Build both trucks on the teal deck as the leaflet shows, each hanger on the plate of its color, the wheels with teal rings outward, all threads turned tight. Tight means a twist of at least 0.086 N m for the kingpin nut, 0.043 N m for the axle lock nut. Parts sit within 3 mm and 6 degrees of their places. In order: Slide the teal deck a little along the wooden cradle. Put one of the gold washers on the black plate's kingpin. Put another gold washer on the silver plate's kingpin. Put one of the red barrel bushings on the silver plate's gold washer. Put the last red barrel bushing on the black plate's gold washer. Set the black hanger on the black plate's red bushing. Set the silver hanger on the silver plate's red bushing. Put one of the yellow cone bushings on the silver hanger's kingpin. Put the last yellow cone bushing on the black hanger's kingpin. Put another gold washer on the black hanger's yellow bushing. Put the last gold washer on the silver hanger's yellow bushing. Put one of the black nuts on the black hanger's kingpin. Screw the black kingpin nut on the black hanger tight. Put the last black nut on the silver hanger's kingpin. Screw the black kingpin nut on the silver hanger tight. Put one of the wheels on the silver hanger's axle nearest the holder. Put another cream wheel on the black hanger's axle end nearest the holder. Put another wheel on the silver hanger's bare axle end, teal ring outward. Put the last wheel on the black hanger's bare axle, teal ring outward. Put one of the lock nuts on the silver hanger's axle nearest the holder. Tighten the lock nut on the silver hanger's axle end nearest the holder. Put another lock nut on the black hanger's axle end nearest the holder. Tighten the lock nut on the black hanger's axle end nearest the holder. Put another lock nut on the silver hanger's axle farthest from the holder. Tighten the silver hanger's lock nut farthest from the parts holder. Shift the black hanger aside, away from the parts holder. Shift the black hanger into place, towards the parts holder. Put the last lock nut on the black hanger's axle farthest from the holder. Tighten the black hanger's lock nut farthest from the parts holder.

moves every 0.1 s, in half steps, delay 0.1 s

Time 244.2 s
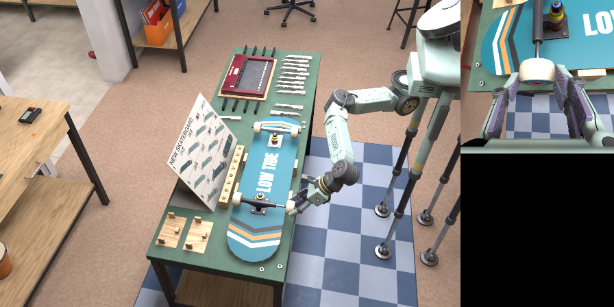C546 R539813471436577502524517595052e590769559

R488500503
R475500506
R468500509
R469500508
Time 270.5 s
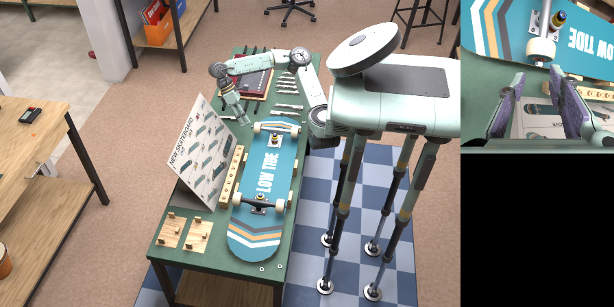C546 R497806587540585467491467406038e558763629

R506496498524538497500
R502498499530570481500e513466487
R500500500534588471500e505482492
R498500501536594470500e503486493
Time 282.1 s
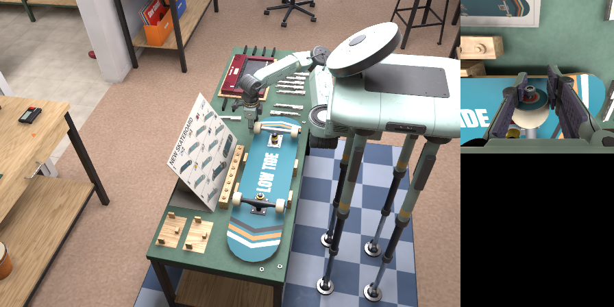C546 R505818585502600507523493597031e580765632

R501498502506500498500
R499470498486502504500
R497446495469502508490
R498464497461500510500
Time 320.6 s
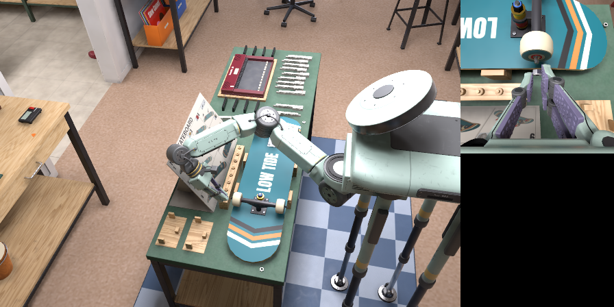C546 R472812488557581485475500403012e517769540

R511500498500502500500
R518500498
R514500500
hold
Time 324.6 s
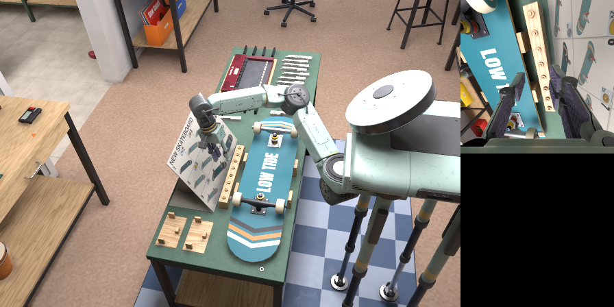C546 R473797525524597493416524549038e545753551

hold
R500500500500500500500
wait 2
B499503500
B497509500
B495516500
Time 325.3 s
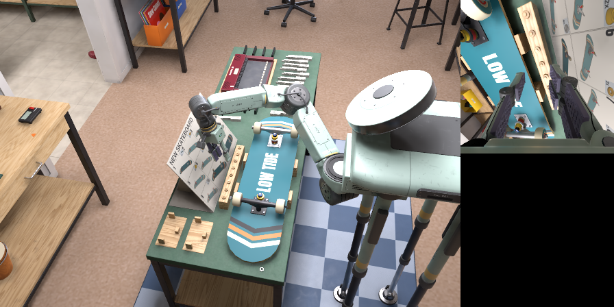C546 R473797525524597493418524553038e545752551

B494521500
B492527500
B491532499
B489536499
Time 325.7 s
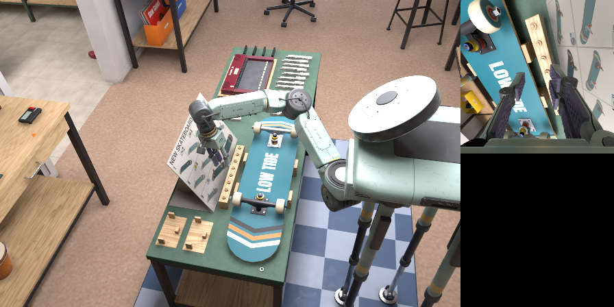C546 R473797516524597493418524553038e545752542

B488539500
B488541500
B488543500
B487543500
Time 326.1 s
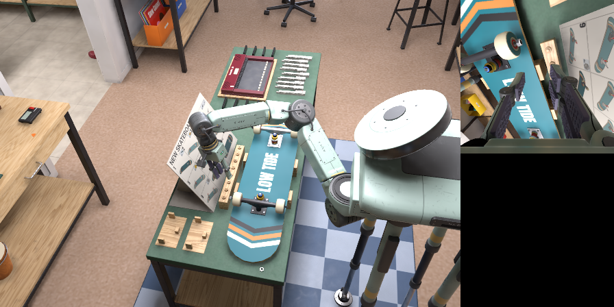C546 R475797500524597493418524553038e546752525

B487543500
B488541499
B489539499
B489536500
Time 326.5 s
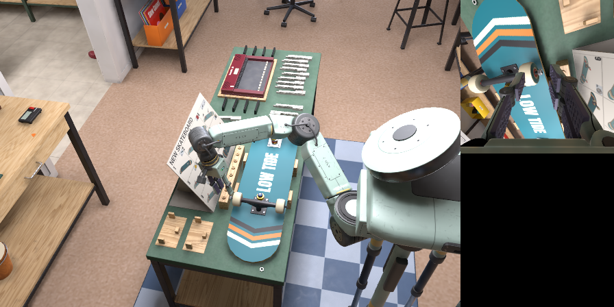C546 R476796481524597493418524553038e547752507

B490532500
B492526500
B494520500
B496515500
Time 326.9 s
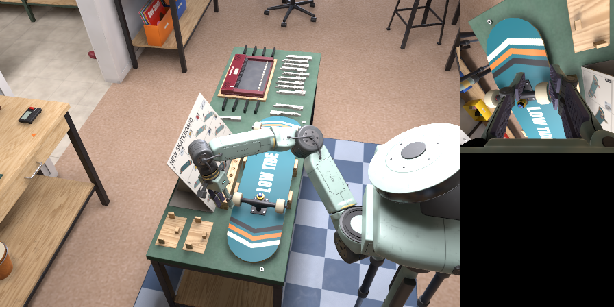C546 R476796467524597494418524553038e548752493

B497509500
hold
hold
hold
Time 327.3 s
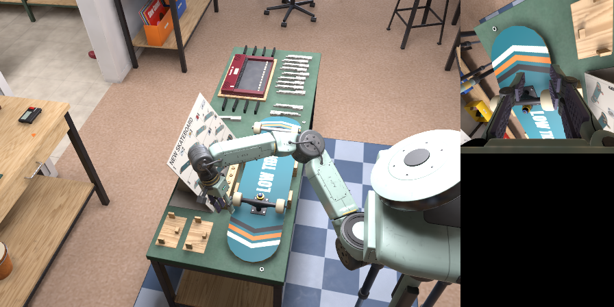C546 R477796463524597494418524553038e548752488

hold
hold
R504502526503506508500
R508506550506510513500
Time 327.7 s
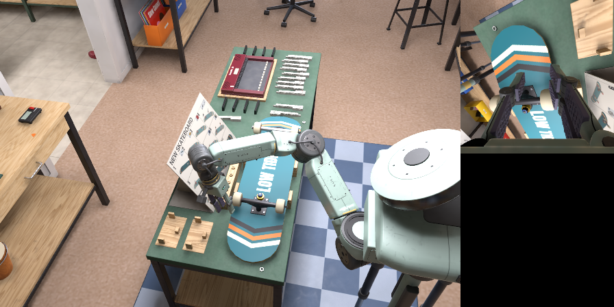C546 R477797463524597493418524553038e548752489

R510508565508512516500e545522530
R509510558507518515500e539530532
R505510537510548508500
R501504513512578500500e512492500
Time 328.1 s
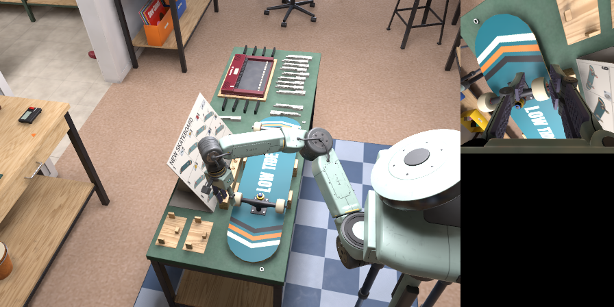C546 R478798474514599496422513561038e557756494

R500500500512594497500e502492496
R499500498512598497500e499506503
R500500500512600497500e500500500
R500500504511592498500e500508504
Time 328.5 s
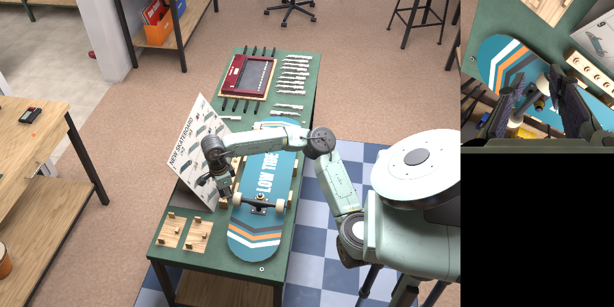C546 R478799476512599497473506596038e558755494

R503506524508564505500
R507512548506534513500e536516520
R510516560505516516500
R509514558505512516500
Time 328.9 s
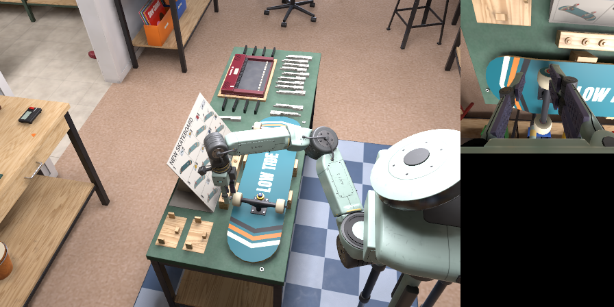C546 R479800481507600498520501598038e562757496

R505510535504506510500
R501502513502502503500
hold
hold
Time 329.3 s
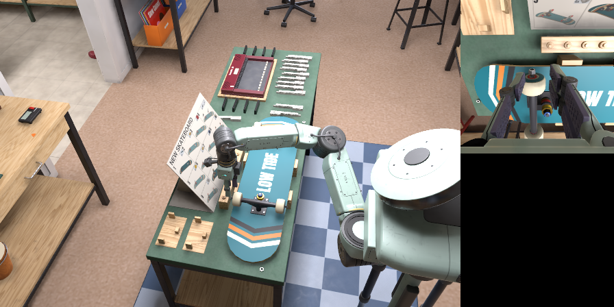C546 R480802489500600500525500597038e568759499

R502516499
R502534499
R502542499500498500500
R502538499
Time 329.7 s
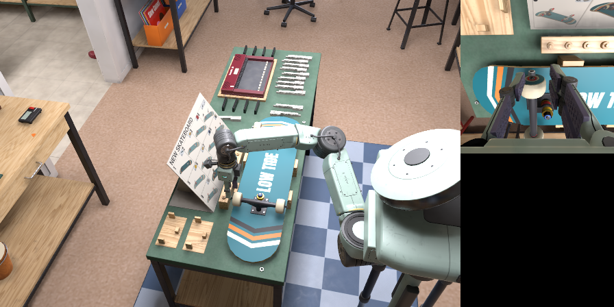C546 R480805488500600500525500597038e569760499

R502524499
hold
R500500500
R500500500500500500487
hold
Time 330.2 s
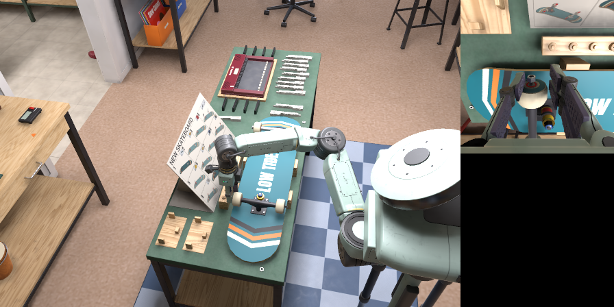C546 R481810488500600500525500597038e569762500

hold
hold
hold
hold
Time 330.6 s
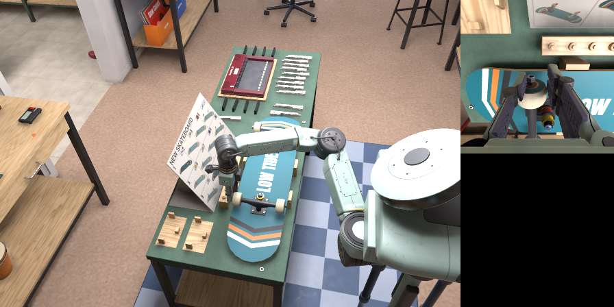C546 R481810488500600500524500597031e569762500

hold
R500500500500502500504
hold
hold
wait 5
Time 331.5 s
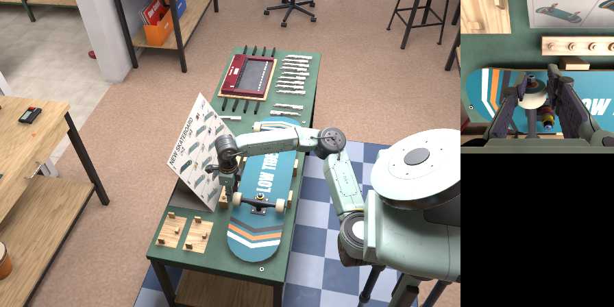C546 R481810488500600500524500597031e569762500

hold
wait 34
R499502498
R499516498
R502530499
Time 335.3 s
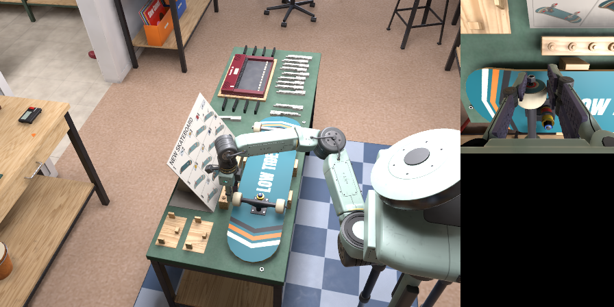C546 R481810488500600500524500597031e569762500

R502542499
R502544499502500499500
R501532502517500497500
R500516504527502495510
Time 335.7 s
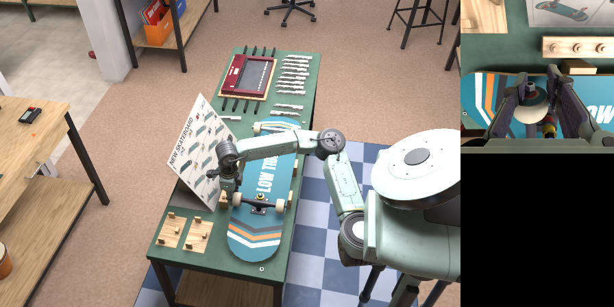C546 R481818488500600502524498597030e570765501

R500506504523502495508
R500498500508502497500
R499470498485500502500
R498446497469500508490
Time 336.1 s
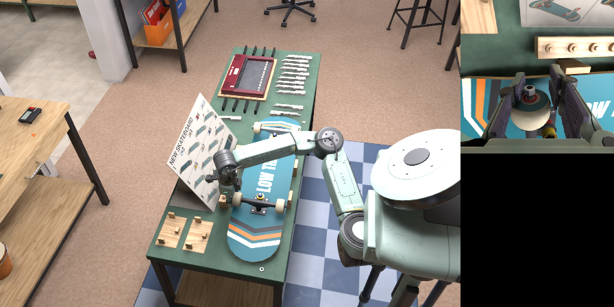C546 R481818489503599513524487596038e567761499

R499464498461500510500
R500502500465500508500
R500534500491500501500
R502544499520500494500
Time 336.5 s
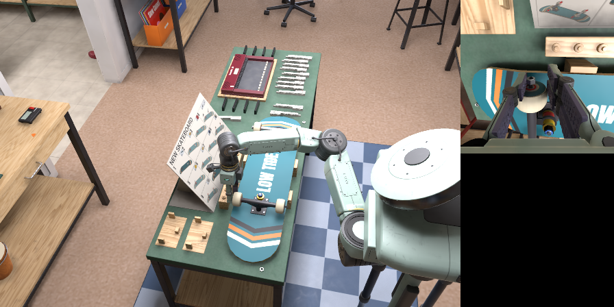C546 R481813488497599489524512596031e571766502

R503534501539500490500
R502514503537500491508e474476486
R501504502525502494500e481490493
R500498500509502499500
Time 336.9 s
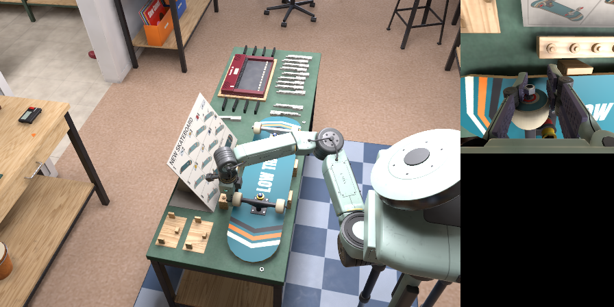C546 R481819489503599512524487596033e568763500

R499470498486500504500
R498446497469500508490
R499464498461500510500
R500502500465500508500
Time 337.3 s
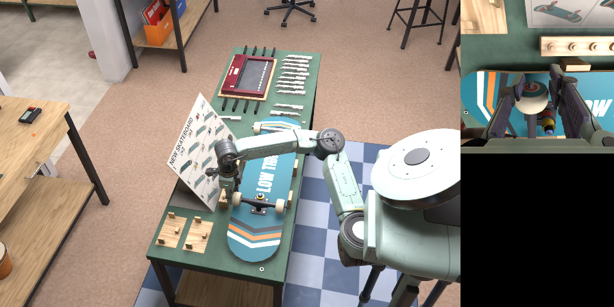C546 R481812488500600500525500597036e569764501

R500534500491500501500
R498542497520500494500
R501532497537500491500
R501512502537500491509
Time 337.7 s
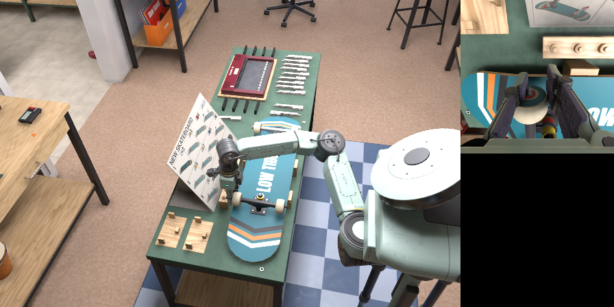C546 R481818489500600500525500597029e570768503

R501502502525500494500
R500498500508500497500
R499470498486500504500
R498446497470500509490
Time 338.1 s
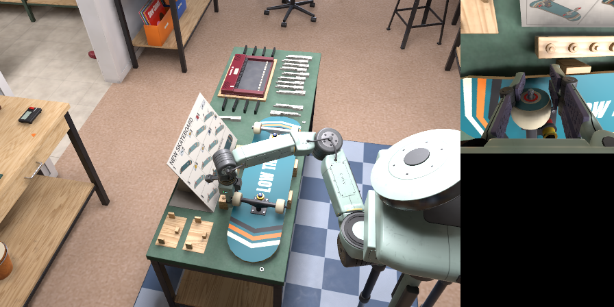C546 R481818489503599512524487596038e567763500

R499464498461500510500
R500504500465500508500
R500536500491500501500
R500542496520498494500
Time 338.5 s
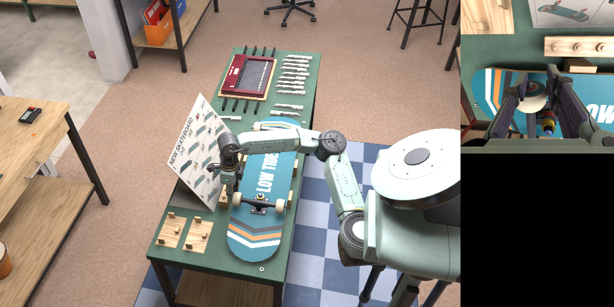C546 R481814489497599489525511596029e571768503

R501530497537500491500
R500512500537500491510
R501504502525500494500
R500498500
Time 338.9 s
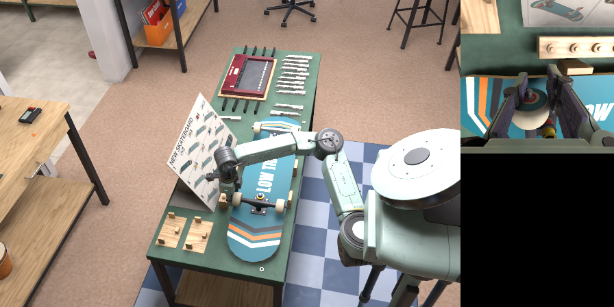C546 R481819489503599512524488596032e568764501

R499470498488500503500
R498444497469500508490
R499462498460500511500
R500504500466500510500
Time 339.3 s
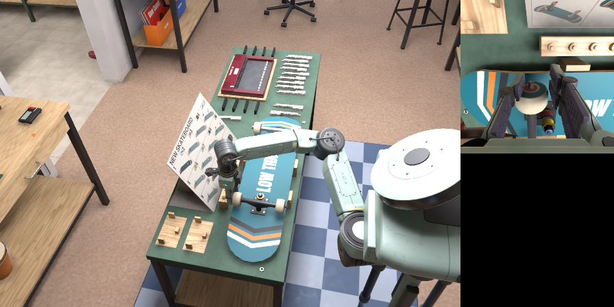C546 R481812488500600501524500597037e569763501

R500536500491500501500
R500544496520500494500
R501530497537500491500
R501512502537500491509
